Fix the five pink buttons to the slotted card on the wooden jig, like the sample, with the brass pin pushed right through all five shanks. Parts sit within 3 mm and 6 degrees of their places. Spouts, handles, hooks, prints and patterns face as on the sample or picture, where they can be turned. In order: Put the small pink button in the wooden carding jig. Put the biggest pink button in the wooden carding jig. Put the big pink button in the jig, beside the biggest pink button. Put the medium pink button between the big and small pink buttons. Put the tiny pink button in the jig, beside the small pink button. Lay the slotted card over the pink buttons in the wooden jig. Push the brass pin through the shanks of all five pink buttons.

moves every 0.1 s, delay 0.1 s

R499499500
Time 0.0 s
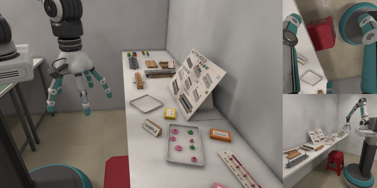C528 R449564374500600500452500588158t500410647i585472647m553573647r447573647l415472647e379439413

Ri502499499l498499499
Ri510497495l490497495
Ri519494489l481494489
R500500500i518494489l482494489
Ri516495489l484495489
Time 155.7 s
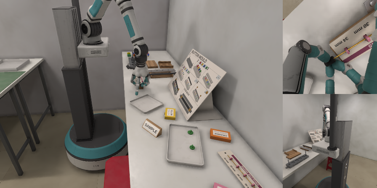C528 R495629524499600508599500510009t500487632i607465634m507510631r493510632l393465634e454479552

hold
hold
hold
Rt500505497i502499498m499496498r502496498l498499498
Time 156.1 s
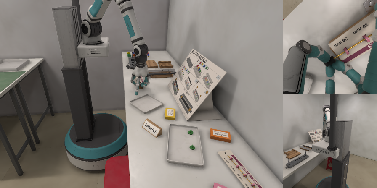C528 R495629524499600508599500510009t500487632i607465634m507510631r493510632l393465634e454479552

Rt500499500i500499500m500499500r500499500l501500500
Ri499500500m500501500r500501500l501500500
Ri499501501m501501499r499501499
Rt500500499m501501499
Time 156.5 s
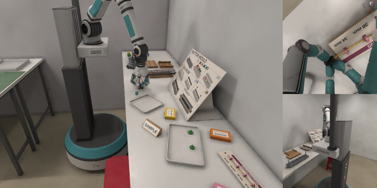C528 R495629524499600508599500510012t500485633i607465633m507511632r493511633l394465634e454479552

Rt500499499r499501499l499500500
Rt500495499m503504500r497504500
Rt500494500i503499498m504504501r496505500l498500499
Rt500497501i504498497r497503501l496499498
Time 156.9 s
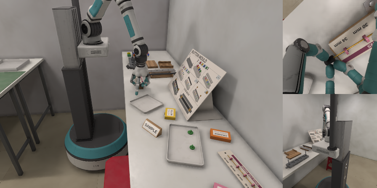C528 R495629524499600508599500510018t500482632i607465634m509514631r491514632l393465633e454479552

Ri504498497l496499497
Ri503499498l497499497
Rl498499498
hold
Ri501500499
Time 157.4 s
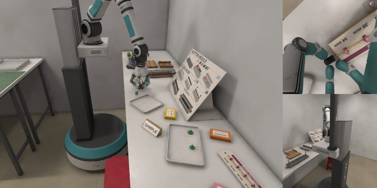C528 R495629524499600508599500510024t500480633i612464630m512516632r488516633l388463629e454479552

R499496500
R499491500
R498486501i502499498
R498484503
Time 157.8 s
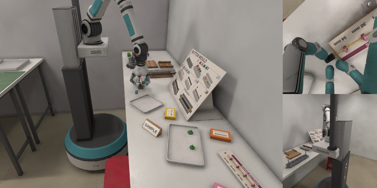C528 R495625524499600508599500510024t500480633i611464631m512516632r488516633l387463629e452477553

R495482507499500500500
R491479513
R487476522498500500500
R482474529498500500500
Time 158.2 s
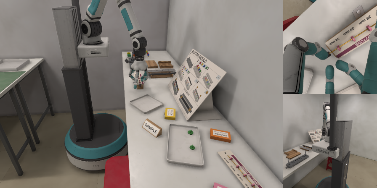C528 R492618528499600507599500510024t500480633i613463629m512516632r488516633l387463629e448473557

R478473535497500500500
R476473538497500500500
R477475538498500500500
R479478534498500500500
